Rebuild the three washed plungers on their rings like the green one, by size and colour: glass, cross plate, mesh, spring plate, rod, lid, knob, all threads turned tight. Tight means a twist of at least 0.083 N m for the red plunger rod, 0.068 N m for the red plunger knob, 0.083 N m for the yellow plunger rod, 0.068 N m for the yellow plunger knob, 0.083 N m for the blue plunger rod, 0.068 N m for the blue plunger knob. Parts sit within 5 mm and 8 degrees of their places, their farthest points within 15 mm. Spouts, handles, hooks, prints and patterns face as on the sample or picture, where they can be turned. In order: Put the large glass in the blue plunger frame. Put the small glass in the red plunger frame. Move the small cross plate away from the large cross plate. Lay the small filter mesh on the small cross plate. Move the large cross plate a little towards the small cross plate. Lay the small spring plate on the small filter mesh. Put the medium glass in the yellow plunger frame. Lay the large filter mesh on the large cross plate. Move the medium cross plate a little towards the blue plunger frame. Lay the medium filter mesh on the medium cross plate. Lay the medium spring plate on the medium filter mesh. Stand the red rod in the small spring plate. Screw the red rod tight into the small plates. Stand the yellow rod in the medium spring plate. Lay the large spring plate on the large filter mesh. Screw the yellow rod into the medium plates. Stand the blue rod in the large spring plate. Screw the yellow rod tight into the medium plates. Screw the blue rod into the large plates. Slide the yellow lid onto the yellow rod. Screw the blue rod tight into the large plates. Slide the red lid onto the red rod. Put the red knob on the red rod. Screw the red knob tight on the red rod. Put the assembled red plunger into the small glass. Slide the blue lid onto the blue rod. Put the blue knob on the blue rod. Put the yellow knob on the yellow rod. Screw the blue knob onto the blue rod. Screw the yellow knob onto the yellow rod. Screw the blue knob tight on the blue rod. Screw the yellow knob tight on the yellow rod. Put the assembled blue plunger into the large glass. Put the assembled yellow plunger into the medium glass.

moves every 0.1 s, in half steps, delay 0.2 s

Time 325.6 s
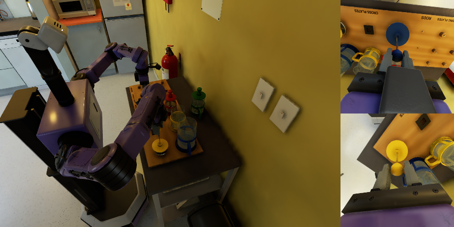C544 R480660387500600500521500598035e461597306 L459653454500600500490500600026e407619516

R498500499500392500500 L500500500500646500500
R500498500500430500500 L500500500500646500500e512532497
L500500500500648500500
L500500500500648500500
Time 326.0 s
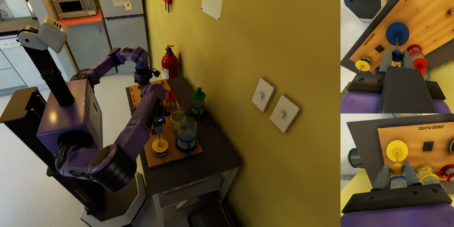C544 R480660387500600500454500589035e461597306 L459653454500600500565500576026e411627516

L498500499500644500500
L500500500500630500500
L500500500500606500500
L500500500500570500500
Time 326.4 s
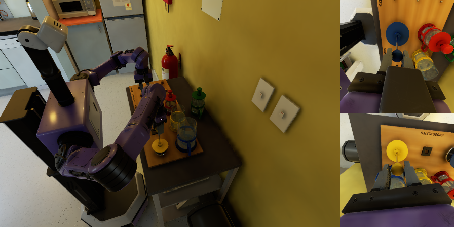C544 R480660387500600500445500584035e461597306 L459653454500600500600500505026e413632515

hold
L498500499500514500500
hold
hold
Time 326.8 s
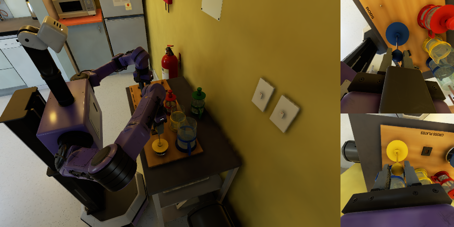C544 R480660387500600500446500584035e461597306 L459653454500600500594500467026e414636514

L500500500
R500500500500500500489 L500500500500500500510
L500500500500500500509
R500500500500500500496
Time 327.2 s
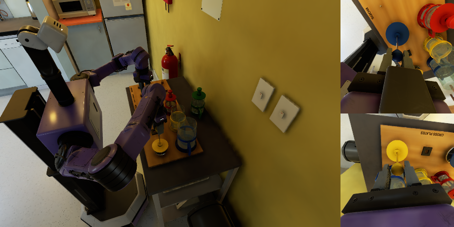C544 R480660387500600500446500584032e461597306 L459653454500600500594500466026e414636514

hold
R500500500500514500500 L500500500500484500500
R500500500500540500500 L500500500500458500500
R500500500500574500500 L500500500500424500500
R498500499500606500500 L500500500500392500500
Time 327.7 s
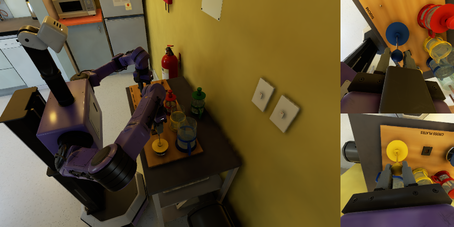C544 R480660387500600500448500585026e461597306 L459654454500600500595500469035e414636514

R498500499500630500500 L500500500500370500500
R500500500500642500500 L500500500500358500500e480456509
R500500500500646500500 L500498500498354499500
R500500500500646500500 L500498500498352499500
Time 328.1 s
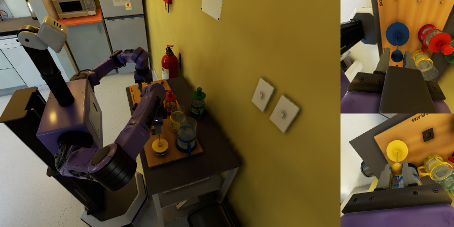C544 R480660387500600500502500600026e461597306 L459654454500600501597500525035e412631515

R500500500500646500500 L500498500498352499500e479456504
R500500500500646500500 L500500500500354500500
R500502500500646500500 L500500500500354500500
R500502500500646500500 L500500500500354500500
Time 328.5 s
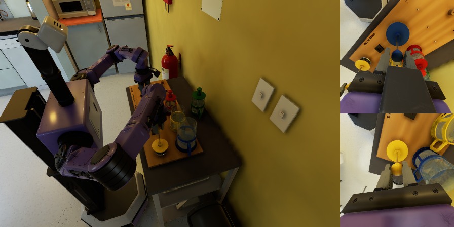C544 R480660387500600500573500568026e461596306 L459654454500600500548500588035e409623516

R500502500500648500500 L500498500500352500500e480454497
R500502500501648498500 L500498500500352500500
R500502500500648500500 L500500500500352500500
R500502500500646500500 L500500500500352500500e481456492
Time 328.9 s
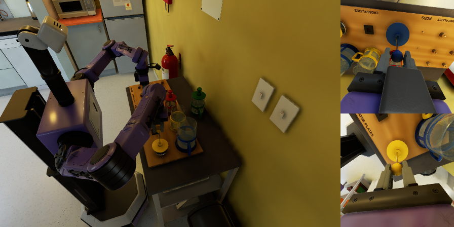C544 R480660387500600500600500494026e461596306 L459654454500600500470500595035e405616516

R500502500500646500500 L500500500500354500500
R500502500498646499500 L500500500500354500500e483460489
R500502500498646499500e493490505 L500500500500354500500
R500502500498648499500 L500500500500352500500
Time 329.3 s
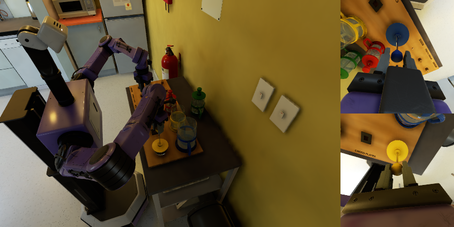C544 R480660387500600500565501424026e460596306 L459654454500600500410500544035e402609515

R500502500500648500500 L500498500500352500500
R500502500500648500500 L500498500500352500500e481452479
R501502498500646500500 L503498500500352500500
R501502498500646500500 L502500501500352500500e480454477
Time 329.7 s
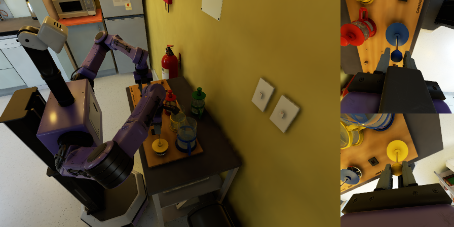C544 R480660387500600500490500401026e459595307 L459654454500600500406500465035e399602513

R500502500500646500500 L502500501500352500500
R500502500499646502500 L500500500500354500500e478452470
R500502500499646502500 L500500500500354500500
R500502500499648502500 L500500500500354500500e477450461
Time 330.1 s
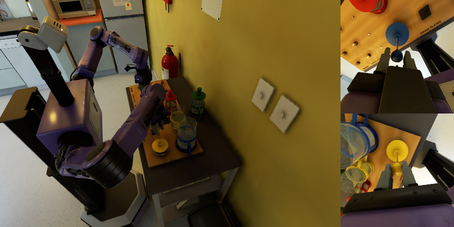C544 R480660387500600501421501438026e459594307 L459654454500600500461500408035e396594509

R500502500500638500500 L500500500500352500500
R500502500500620500500 L500498500500352500500e475448452
R500502500500588500500 L500498500500352500500e480458461
R500502500500552500500 L500498500500352500500e487476477
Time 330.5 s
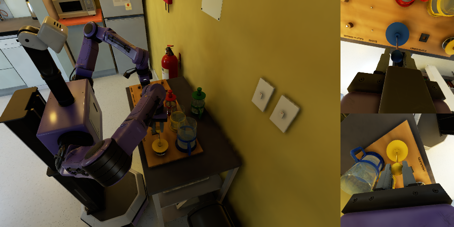C544 R480660388500600500401500512026e458593307 L459654454500600500540500408035e392586503

L502500501501352498500e489478476
R500502500500508500500 L500500500500352500500
L500500500501364498500e480462448
L500498500500380500500
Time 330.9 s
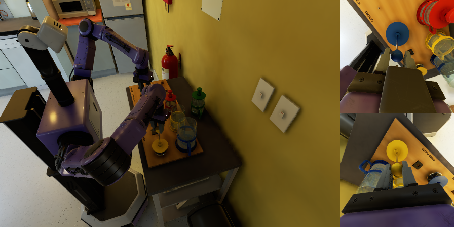C544 R480660388500600500409500542026e458592307 L459654454500600500594500466035e390580497

L501500498501412498500
L502500501500448500500
hold
hold
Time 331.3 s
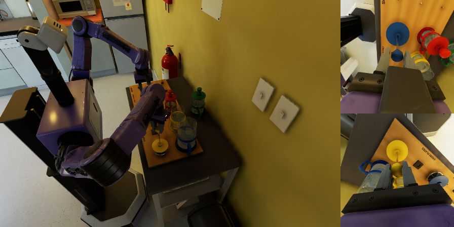C544 R480660387501600500410500543026e458592307 L459654454500600500596500529035e387574489

L500500500500498500500
hold
hold
R500502500500498500510 L500500500500500500489
R500502500499498502509
